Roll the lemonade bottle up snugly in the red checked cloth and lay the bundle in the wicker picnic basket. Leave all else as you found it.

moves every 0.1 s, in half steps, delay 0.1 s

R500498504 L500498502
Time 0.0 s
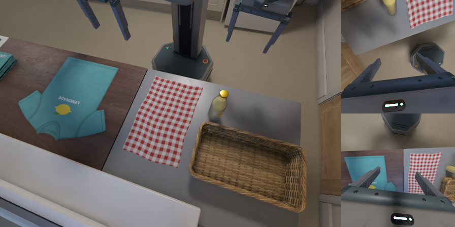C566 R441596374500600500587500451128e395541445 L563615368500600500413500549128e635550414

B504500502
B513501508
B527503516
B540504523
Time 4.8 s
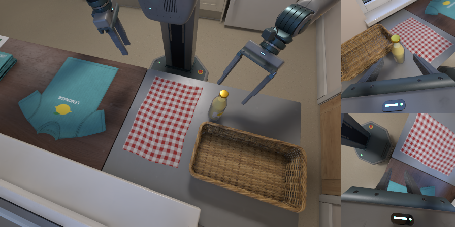C566 R445622381511599497492498400045e364532417 L547632326446571455436500577107e647574412

R491528565503542494500
R492524555502536496500e491486525
R494516538502524496500e496488518
Re501492506
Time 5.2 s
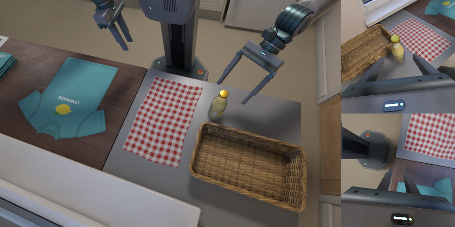C566 R444627391513599495469499405040e361530422 L547632326446571455436500577107e647575412

hold
hold
hold
R498498502
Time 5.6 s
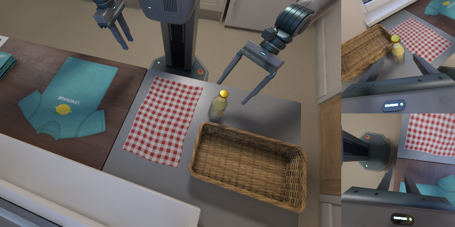C566 R444628392513599495466500406040e361529423 L547632326446571455436500577107e647574412

hold
hold
R498496504 L498496504
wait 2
L500496504
hold
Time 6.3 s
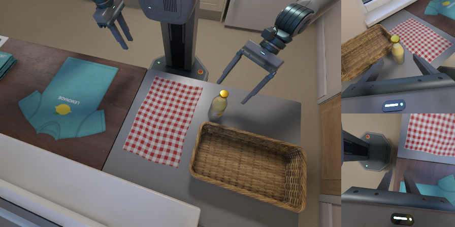C566 R444627393513599495466500406040e361529423 L547631327446571455436500577107e647574412

hold
L496500500500500500497
L483518490
L468538479
L453556467
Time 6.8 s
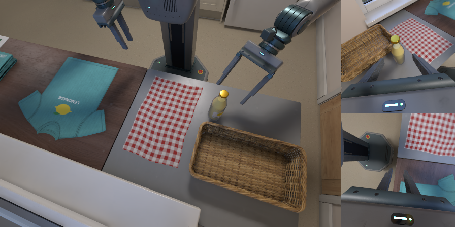C566 R444627393513599495466500406040e361529423 L546633326446571455436500577104e647575411

L448564460500500502496
L446564460
L452558463
L466540476
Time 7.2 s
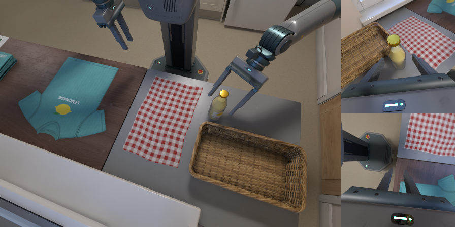C566 R444627392513599495466500406040e361529423 L537643319445570455436499577100e645585399

L481520490
hold
L498498502500500498460
L500498502500500498460
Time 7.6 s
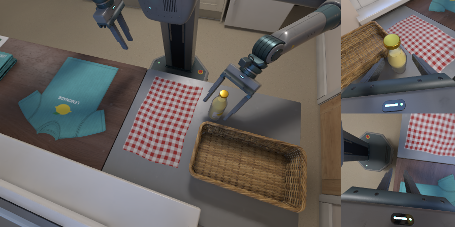C566 R444627393513599495466500406040e361529423 L534648317445570455436499577100e642592392

L500498500500500500460
L500498502500500500460
L500498502498500500490
L498498502500500500490
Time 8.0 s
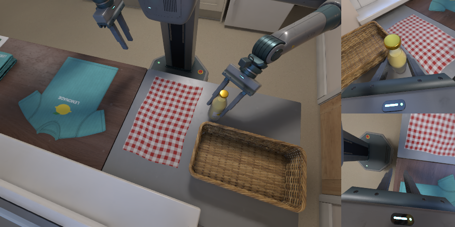C566 R444627393513599495466500406040e361529423 L534648317445571455436500577059e642592392

L500494502500500500490
L500472504500502496500
L500448504501504490500
L498432504502510480500
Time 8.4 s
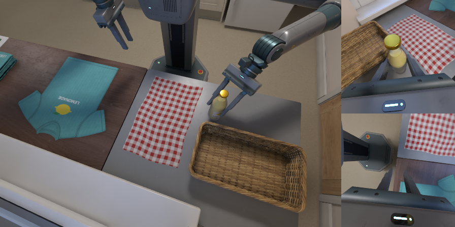C566 R444627392513599495466500406040e361529423 L534646317446572456436500577058e642592392

L497430508505516470500
L487444509506520462500
L477458512506522458500
L462474514507522456500e413554370
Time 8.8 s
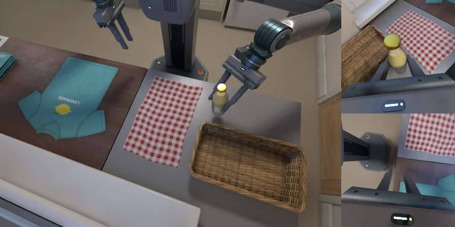C566 R444627393513599495466500406040e361529423 L534637318456581462444508582058e638596384

L454482513506522458500
L448488515507522456500
L444490514507522456500
L442492516507522456500e377496385
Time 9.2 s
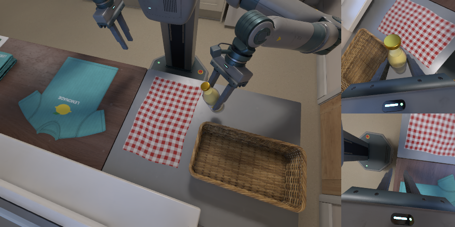C566 R444627392513599495466500406040e361529423 L527635320473592470458516589058e623604363

L442494516507522456500e378476397
L442496516506522458500e383458411
L442498514506522458500e384450421
Re500504498 L444500514506522458500e383446429
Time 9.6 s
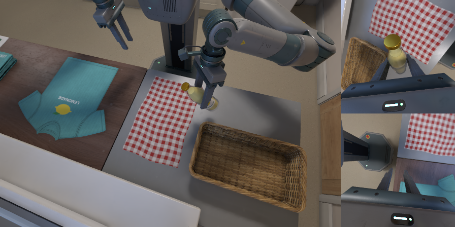C566 R444627392513599495466500406040e361529423 L517635322493597477474521594058e603602346

L446504514507522456500e382444437
L448506515507522456500e381444447
L448506513507522456500e378442455
L450510513506522458500e381446463
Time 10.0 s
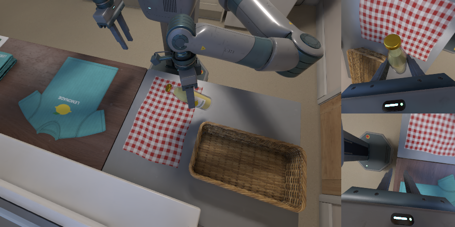C566 R444627392513599495466500406040e361529423 L509637323514597480492521597058e583593335

L453516511506522458500e378446471
L455518509506522458500e382448478
L457522510506522458500e375450485
L457524510506522458500e374452491
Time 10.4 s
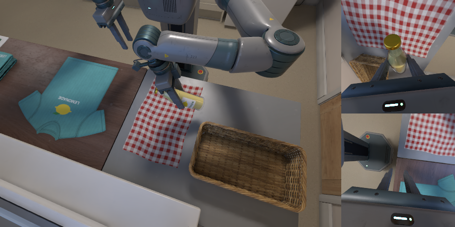C566 R444627393513599495466500406040e361529424 L501640325535592481509517598058e564584330

L457526510506522458500e376462495
L459528510506522458500e373470501
L461532508506522458500e371480507
L465532506506520460500e380486512
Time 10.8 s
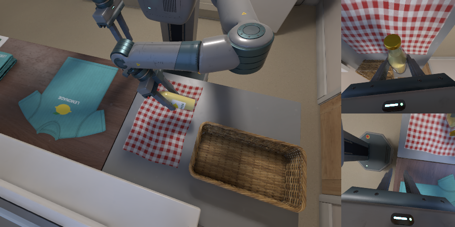C566 R444627393513599495466500406040e361528424 L494645326554581479524509597058e543577328

L469526505506516466500e396494513
L479516504504512478500e430496511
Le463498506
hold
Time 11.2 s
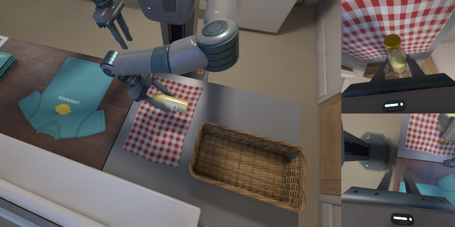C566 R444627393514599495466500406040e361529424 L489650327566571476534500594058e525575330

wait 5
L502496502
hold
hold
L500518502e488500503
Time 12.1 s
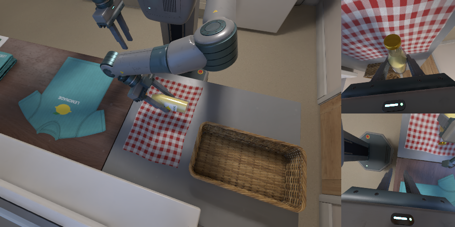C566 R444627393514599495466500406040e361528424 L489650327566571476534500594058e524575331

L500540502e475498505
L500558502e469498507
L500560502e465498508
L500550502e471498507
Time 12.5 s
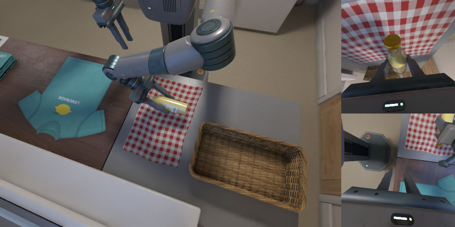C566 R444627393513599495466500406040e361529424 L489656327566571476534500594058e521574331

L500538502498502500526e473496507
L500520500
L500508502
hold
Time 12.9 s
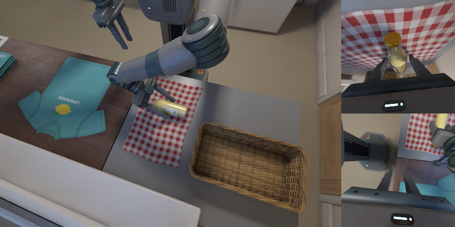C566 R444627393514599495466500406040e361529424 L489664327566571475535500594085e517574332

L502496502
L498470504e497474506
L491438505e490436517
L487408507502500502500e492414523
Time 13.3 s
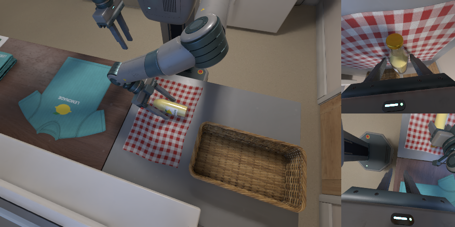C566 R444627393514599495466500406040e361529424 L489663327566570475535500594084e517573333

L491396513502500504496
L506410523505500511500
R504502498 L527436533506498519489
R521518488500502502500 L554466544511498529500
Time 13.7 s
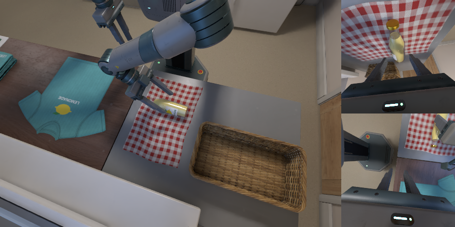C566 R444627393514599495466500406040e361529424 L487648329564572475536500593080e518559336

R541538472 L571484556514498538493
R565562456 L584498563518500544500
R580578444 L585506567519500546492e691500502
R589588439 L582518565519500548500
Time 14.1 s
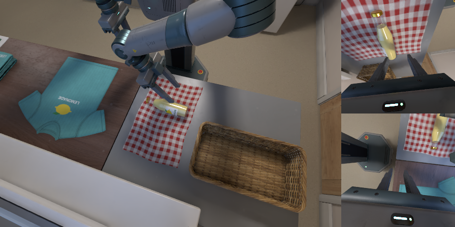C566 R449632389513599495465500406040e367529415 L496644337549585481535501594066e540554335

R591592437e604546386 L574532564519500548489
R591592435e606554392 L566550559519498548500
R589592437e603558404 L558564556519500546492
R580582444 L551570550518500544500
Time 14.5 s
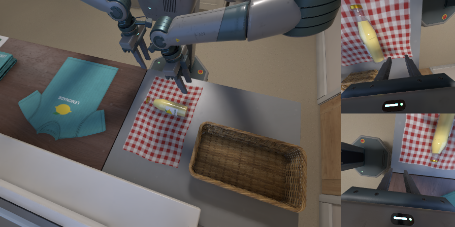C566 R463648378512599496465500406040e384536396 L509649347524597490535501594048e572558337

R565568453498502498500 L542566543514500538500
R541542470 L525544529509498525500
R520520486 L510520517
L499504508502500504500
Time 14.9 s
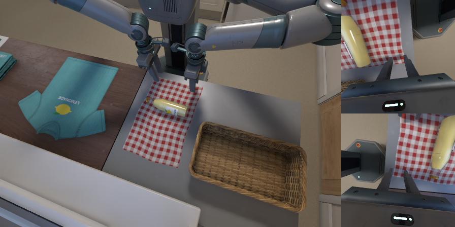C566 R475660370512599496465501406040e397545385 L517660353502600499535500594040e597572344

hold
hold
hold
hold
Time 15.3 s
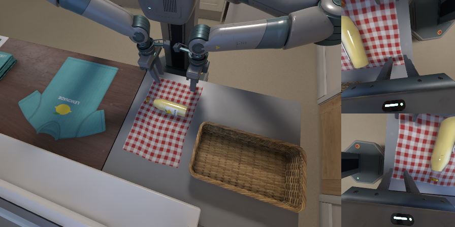C566 R476661369513599495465500406040e398546384 L517660354500600500535500594040e599573345

L500498502
hold
L498498500
hold
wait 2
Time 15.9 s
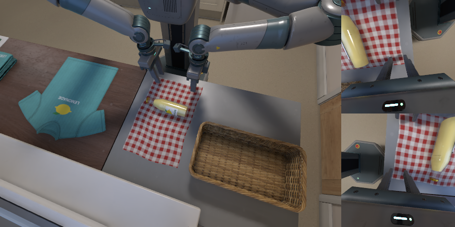C566 R476661369513599495465500406040e398546384 L517660354500600500535500594040e599573345

hold
R500510502 L500512504
R500524502 L500526504
R500532502 L500536504
R500532502 L500534502
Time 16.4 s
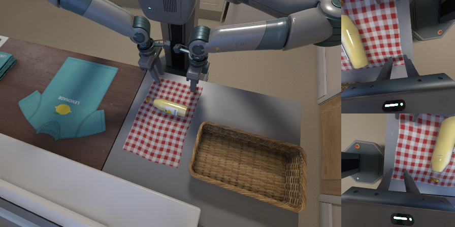C566 R476662369513599495465500406040e398547383 L517662354500600500535500594040e599574344

R500524502 L500526502
R500518502498500500491 L498518502500500500491
R498510500 L496508500
R496508496500500500490 L496506496500500500490
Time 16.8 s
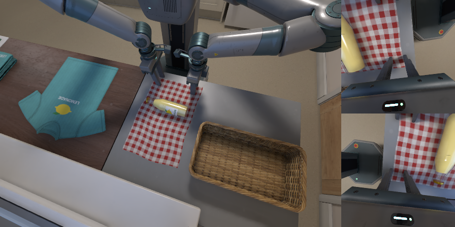C566 R476667369513599495465500406036e399550382 L517667354500600500535500594036e598577344

R495508491500500500490 L495506491500500500490
R493506487500500500490 L495506489500500500490
R493506487500500500491 L495506487500500500491e494498497
R493506487500500500491 L495506487500500500492
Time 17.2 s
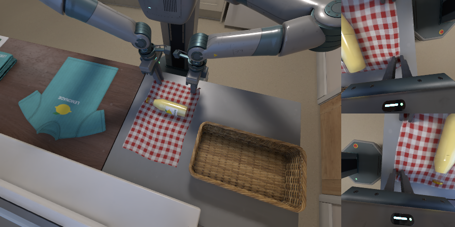C566 R476667368513599495465500406017e399550381 L517667353500600500535500594017e598577343

R491506487500500500494 L495506487500500500493
R491508487 L495506487
L497506490500500500495
hold
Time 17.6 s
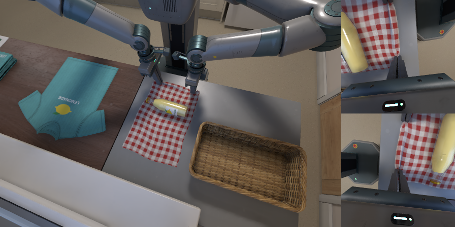C566 R475667366513599495465500406004e397551382 L516667351500600500535500594003e597576343

hold
hold
hold
R493480491e499482508 L497478492
R490452481e490470517 L494448481
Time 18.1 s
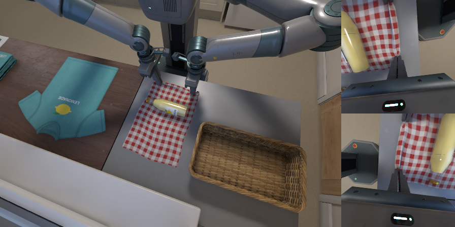C566 R475667365513599495465500406004e397552382 L516667350500600501535500594001e597577343

R486414464e477458528 L487412467
R480392456 L480390456
R473392435 L473390435
R466410418 L467404416
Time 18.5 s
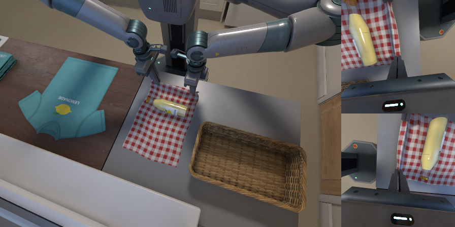C566 R473656360513599495465500406004e394546385 L514656345500600501535500594001e597570344

R462440402 L462436400
R461470395 L459466393e450484479
R464500404 L460500397
R466522418 L465522410
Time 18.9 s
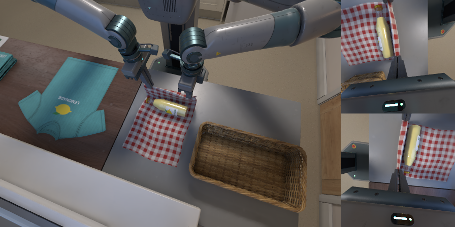C566 R467644345513599496465501406004e389546387 L508644330500600501535499594001e591565342

R474534437498500502500 L475538433
R480536456498500502512 L482542456498500500515
R489526475 L490530477
hold
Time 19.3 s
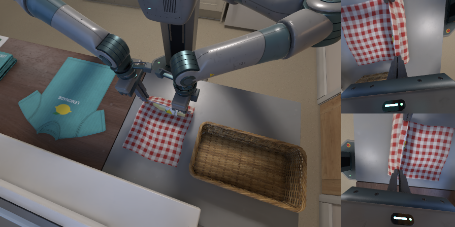C566 R462649333513599496465501406017e389553384 L503649317500600501535499594003e585568339

hold
R498500500498500500503e504500496 L498500500498500500503
R493504485 L492504483
R487508469 L485508466
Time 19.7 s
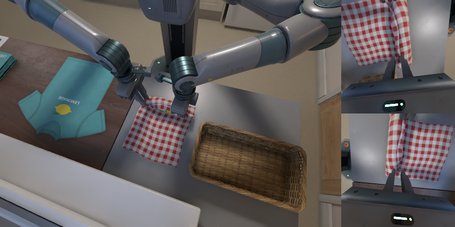C566 R462651331513599495465500406019e389555383 L503651316500600501535499594019e584569338

R484498458 L482496458
R482480460 L484480460
R483450472 L490464481
R482428484500500500503 L497460506
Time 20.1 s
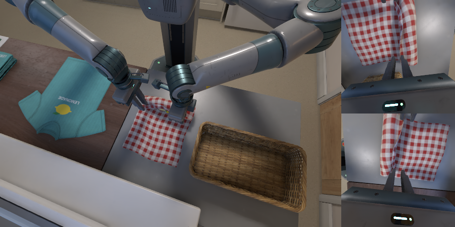C566 R459651325513599495465500406019e390557382 L501651309500600501535499594019e580569336

R478416502 L499470548e507478509
R474420519500500500508 L493484584
R463436546 L486498615
R452454571500500500512e442460550 L478504632
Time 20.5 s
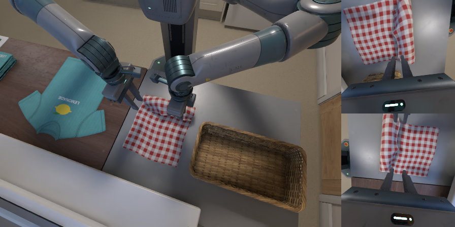C566 R456639324513599495465500406030e388552385 L500646314500600500535500594019e581566338

R442472594e427460563 L476510632
R436484612500500500512 L475516620
R433490622 L482530591
R431492623500500500511 L488550561
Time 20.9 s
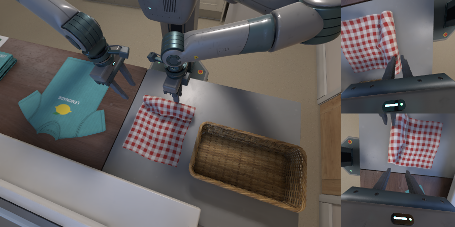C566 R448633337513599495465499406054e377544395 L497647335500600499535501594019e580564338

R431492623 L495572532e484538484
R431494623502500500512 L497586514e484548482
R431494623 L496572496e485538486
R433494622502500500507 L494544483
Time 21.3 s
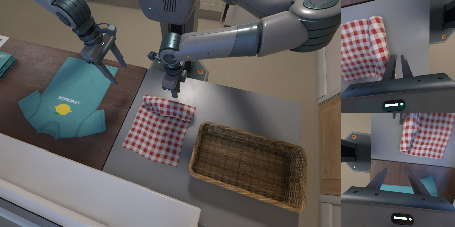C566 R436632357513599494465499406077e362541410 L495658342500600500535500594019e577569335

R440494610e434500592 L487504469
R450494591 L482474458
R470496559 L480456446
R485498531 L476452437
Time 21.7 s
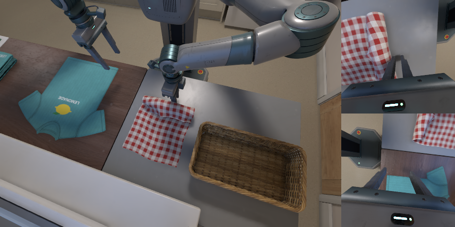C566 R426631376513599494465499406084e350540426 L493662338500600500535499594019e575571334

L475456429
L474464425
L472474421e467494492
L472482421e459500490
